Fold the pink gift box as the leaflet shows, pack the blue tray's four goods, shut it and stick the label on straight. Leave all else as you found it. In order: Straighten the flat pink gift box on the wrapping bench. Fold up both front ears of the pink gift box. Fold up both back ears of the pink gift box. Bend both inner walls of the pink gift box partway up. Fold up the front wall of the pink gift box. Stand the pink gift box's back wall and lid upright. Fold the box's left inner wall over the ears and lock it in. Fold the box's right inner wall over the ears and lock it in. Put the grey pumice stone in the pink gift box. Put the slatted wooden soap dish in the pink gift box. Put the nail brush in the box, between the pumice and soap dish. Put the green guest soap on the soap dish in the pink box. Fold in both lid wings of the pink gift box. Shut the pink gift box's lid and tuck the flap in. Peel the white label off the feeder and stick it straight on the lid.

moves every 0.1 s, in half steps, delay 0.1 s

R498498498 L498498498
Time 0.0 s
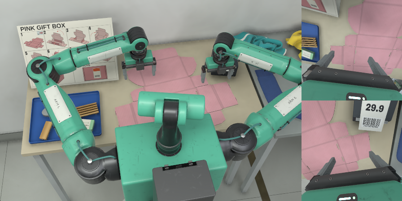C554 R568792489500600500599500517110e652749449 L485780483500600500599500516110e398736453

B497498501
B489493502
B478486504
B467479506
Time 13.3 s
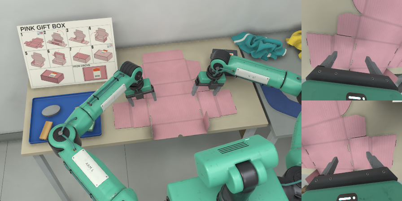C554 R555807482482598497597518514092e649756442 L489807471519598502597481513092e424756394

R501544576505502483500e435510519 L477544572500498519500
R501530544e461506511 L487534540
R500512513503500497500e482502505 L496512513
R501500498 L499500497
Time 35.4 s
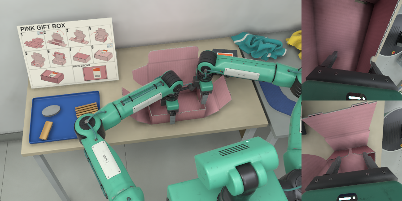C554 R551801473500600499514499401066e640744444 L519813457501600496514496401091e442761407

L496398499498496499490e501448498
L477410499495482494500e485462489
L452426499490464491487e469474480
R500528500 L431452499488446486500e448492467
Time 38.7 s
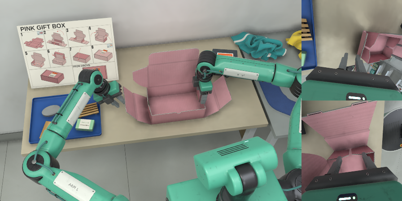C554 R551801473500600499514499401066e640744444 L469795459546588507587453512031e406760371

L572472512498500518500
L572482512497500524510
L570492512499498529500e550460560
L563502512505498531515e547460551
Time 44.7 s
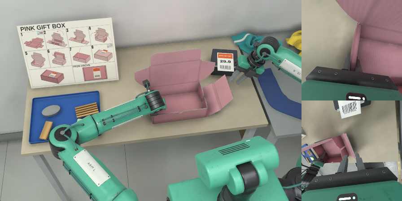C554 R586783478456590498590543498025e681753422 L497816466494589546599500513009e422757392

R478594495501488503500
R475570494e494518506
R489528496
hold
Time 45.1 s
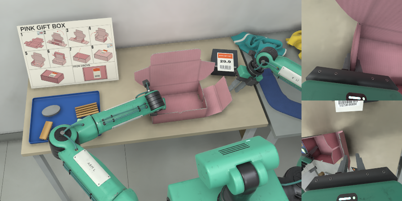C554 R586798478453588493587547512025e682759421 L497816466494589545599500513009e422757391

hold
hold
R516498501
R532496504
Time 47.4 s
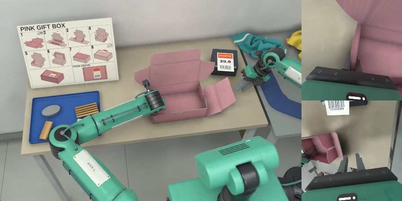C554 R593800479453588493587547512025e686759417 L497816466494589545599500513009e422757392

R480516498
R462486494
R448462492501500498507
R440448491501500496500e466478533
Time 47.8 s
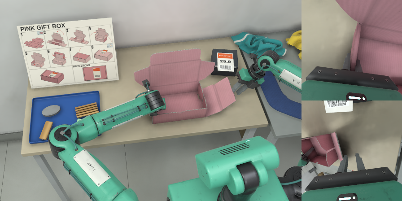C554 R587802478453588493587547512029e684761419 L497816466494589545599500513009e422757392

R438448491502500494507e461474538
R436456490501500490500e449472543
R434466490502500486507e444472543
R430476490502500480500 Le498504499
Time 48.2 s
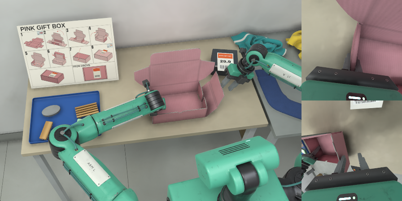C554 R575792476459591494590542513046e676756427 L497816466494589545599500513009e422757392

R430484490503500476511
R432494491510500476500
R439506493517502478515
R449516496524504483500
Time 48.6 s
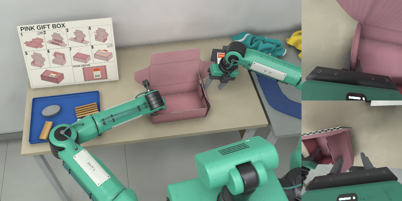C554 R560789474475597499596525514067e661749436 L497816466494589545599500514009e422756392

R460524502531506487511
R472532504535506494500
R477536505536506499493
R479538506535506503500 L495516503504500501500
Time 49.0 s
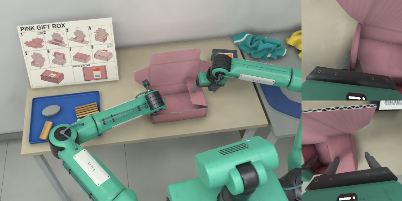C554 R553795475482596523598515514083e653746440 L497816466494589545599500514009e422756392

R478536504531504501475
R479534502527502496500
R483534501518502491490
R492540499509502484500
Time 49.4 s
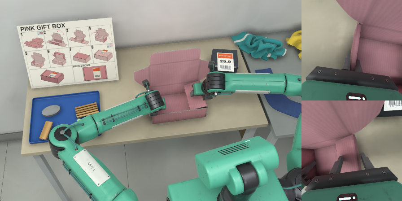C554 R548802476484589543598510515049e651749441 L497816466494589545599500514009e422756392

R502548501506500481486
R508552502
R504552499497498497500
R504536499
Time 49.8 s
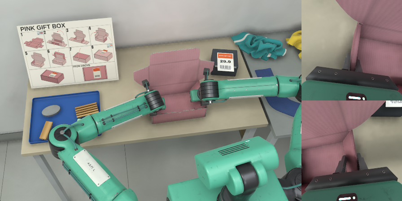C554 R549811476493588547599500514034e646750443 L497816466494589545599500514009e422756392

R504512499500500500466
R506502500500500500500
R501502498
R499502497
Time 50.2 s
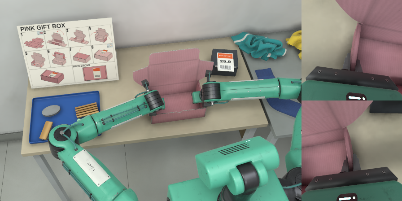C554 R552814476493588547599500514009e648753443 L496816466493589545599500514009e421756391

R501502498
R503502499
R504500499
hold
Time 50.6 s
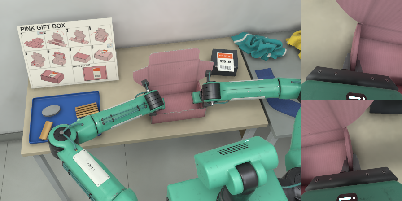C554 R552814476493588547599500515008e648753442 L496816466494589545599500514009e422756391

R504500499
hold
hold
R504510499500500500506
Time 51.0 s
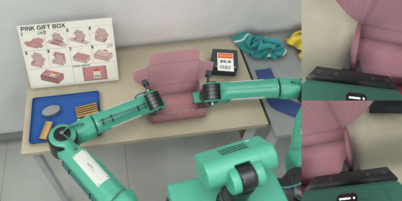C554 R552814476494588547599500514008e648753442 L496816466494589545599500514009e422756391

R504520499
R504530499
R504540499
R504548499
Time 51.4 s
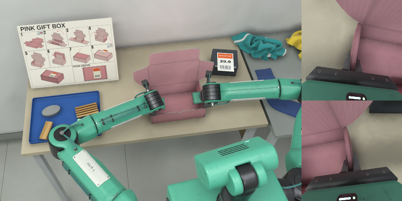C554 R552814476493587548599500514009e648753442 L496816466494589545599500514009e422756392

R504552499
R506550500
R506546502496500499506
R505542504
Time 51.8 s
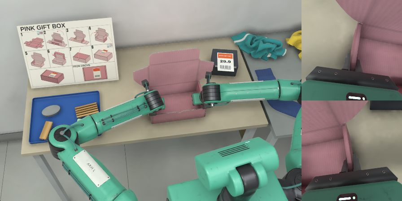C554 R552816476493589546599500514009e648754442 L496816466494589545599500514009e422756392

hold
hold
hold
R501502503500500500500 L501502503500500500500
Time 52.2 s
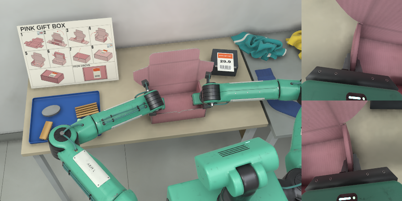C554 R552816476494589545599500514009e648754442 L496816466494589545599500514009e422757392

hold
hold
hold
hold
R501498498500500500500 L501498498
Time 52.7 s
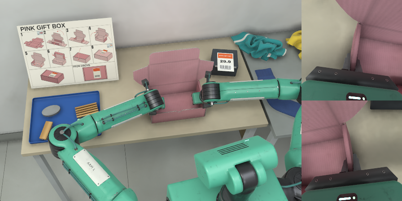C554 R552816476494589544599500514009e648754442 L496816467494589545599500514009e422756392

hold
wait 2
R501498498500500500517 L501498498500500500517
hold
hold
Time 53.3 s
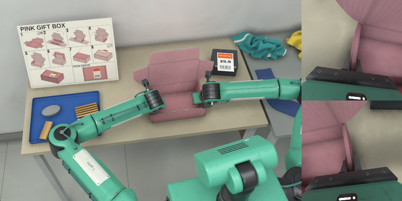C554 R552816476493589544599500514024e648754442 L496816467494589545599500514022e422756392

hold
R501494492504500499500 L502484488504500501500
R507476473506500500500 L505446464
R509452457 L505408445504500499500
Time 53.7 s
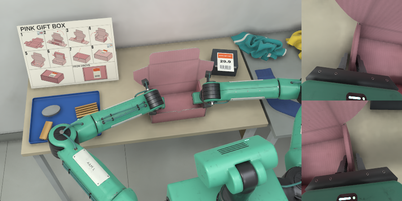C554 R552816476494589545599500514026e648754442 L496815466494589545599500513026e421756391

R510424449 L495386437e478446470
R510410449498498499503 L468396450499502502500e466448456
R513408454490490497500 L423432480495512503500e453472437
R523416467482484492505 L384468507490524505510e443496423
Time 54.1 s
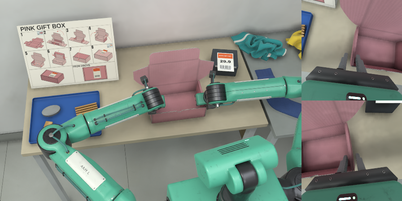C554 R554802466493588546599500515028e652747440 L494795455494588547599500513026e416746384

R539426489476480490500 L367494521485538508500
R559436512474476490504 L366506520482546509510
R571450529473474492500 L367512515482548511500
R575458536474476490504 L367512510482550511510
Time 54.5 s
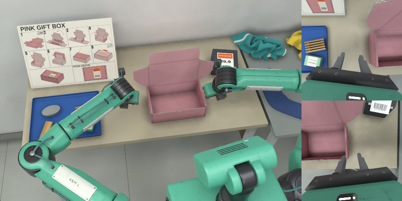C554 R562786463493595531596497529037e659740436 L468791458500592539599505488047e405747369

R576460539474476490500 L364512505482550511500e482508465
R573460540474476490504 L363512503482550511509e489500476
R575460541474476490500 L365510503484550512500
R565464533478480491500 L364510505484550512510
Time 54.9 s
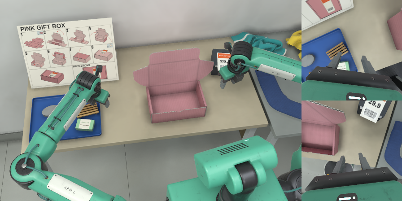C554 R578777472496599511589498546045e666739431 L440794460505597525588507453066e400749360

R536478518487488494500 L362512505482550511500
L365512503482550511500e514502530
L365512503482550511500e521498540
L370522505484546512500e527500548
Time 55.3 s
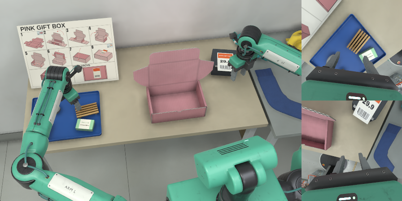C554 R586772477500600499583500555045e666738431 L410797462505599511564505424076e401750362

L387546504488536511500
L415556504491526508500
L456536501
L489510501
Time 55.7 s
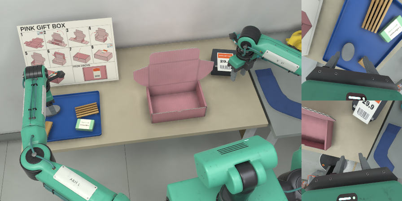C554 R586773477500600500584500555045e666738431 L386805463502600500541499409076e405752371

hold
hold
hold
hold
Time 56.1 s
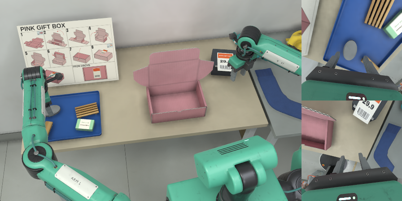C554 R586772476500600500584500555045e666738431 L385807463501600500540500408076e406753372

R503500499 L503496497
R505500497
hold
hold
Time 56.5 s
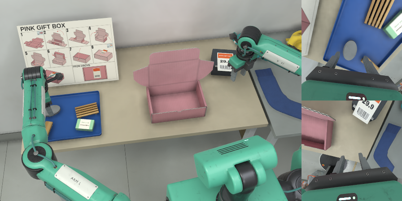C554 R587773476500600500584500555045e667738431 L385806463501600500540500408076e406753372

hold
L499522502500508500500
R501498498 L498546506500514500500
L498554506
L501540503
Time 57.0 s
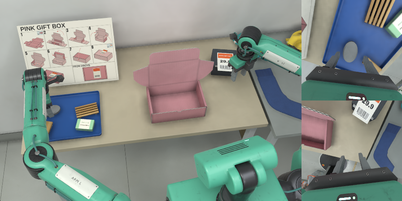C554 R587773476500600500584500555045e667738431 L384811464501600500535499406076e406755373

L503522499
hold
hold
L503496499500500500497
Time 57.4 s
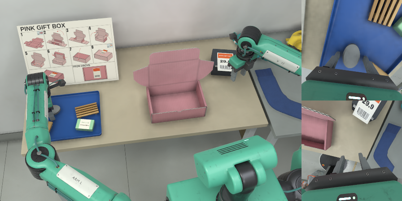C554 R587773476500600500584500555045e667738431 L384817464501600500534500406076e407758373

hold
L501498496500500500497
L501498496
L501498498500500500497
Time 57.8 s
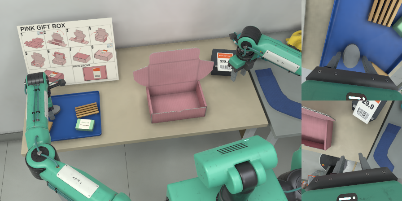C554 R587773476500600500584500555045e667738431 L384817464501600500534499406070e407758373

hold
L503498499500500500497
hold
L501496496501500503497
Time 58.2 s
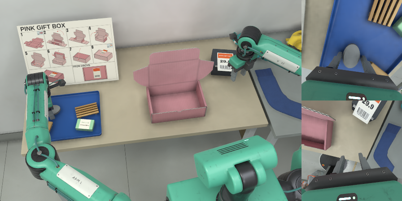C554 R587773476500600500584500555045e667738431 L384817464501600500534499406064e407758373

hold
L501496498500500500497
L503498499
L503498499500500500497
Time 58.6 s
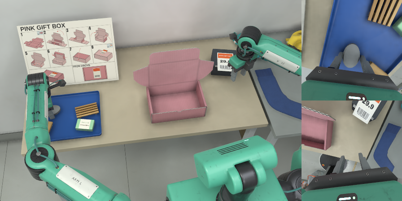C554 R587773476500600500584500555045e667738431 L384817464500600500534500406058e406758373

L503498499
L501498498500500500497
hold
L503498499500500500497
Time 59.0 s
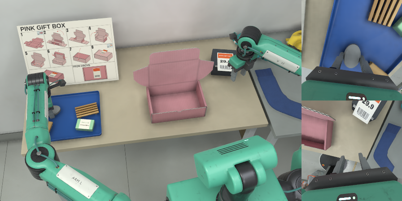C554 R587773476500600500584500555045e667738431 L384817464500600500534500406052e407758373

hold
L503498499500500500497
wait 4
L501496496
hold
hold
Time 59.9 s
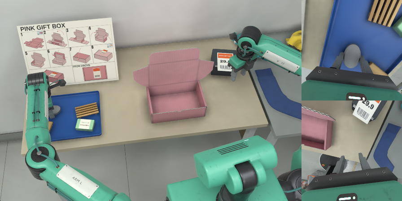C554 R587773476500600500584500555045e667738431 L384817464500600500535500406051e407758373

L501498498
hold
L503488497
L509442497e503470505
L520394496
L559390493502492501500
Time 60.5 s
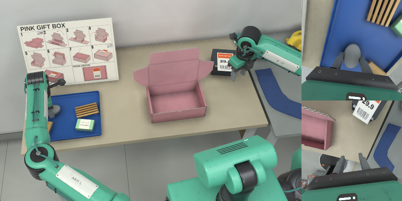C554 R586773477500600500584500555045e667738431 L385813464500600499534499406051e406755373

L598420489500480500500
L624456487500468500500e493482487
L634476488500462500500e498488493
L639488485501458498500e503490505
